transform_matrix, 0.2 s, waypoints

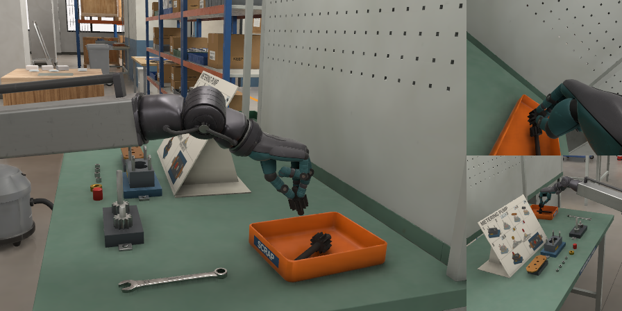R 987 30 111, 33 9 -94, 91 25 34, 2, tips 15 39 122, 24 56 121, 6 55 123, -8 29 64, -17 31 57. Base. Camera 848 -760 388, 3 96 -26, 100 -2 3
matrix: -0.268 0.905 0.330 0.987 0.963 0.253 0.089 0.030 -0.003 0.342 -0.940 0.111; gripper: 0.002; thumb: 0.015 0.039 0.122; index: 0.024 0.056 0.121; middle: 0.006 0.055 0.123; ring: -0.008 0.029 0.064; little: -0.017 0.031 0.057
base: 0.000 0.000 0.000

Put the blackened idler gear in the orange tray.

matrix: -0.263 0.905 0.334 0.986 0.965 0.248 0.089 0.029 -0.003 0.346 -0.938 0.103; gripper: 0.000; thumb: 0.015 0.052 0.117; index: 0.022 0.049 0.119; middle: 0.006 0.048 0.120; ring: -0.008 0.029 0.063; little: -0.016 0.031 0.057
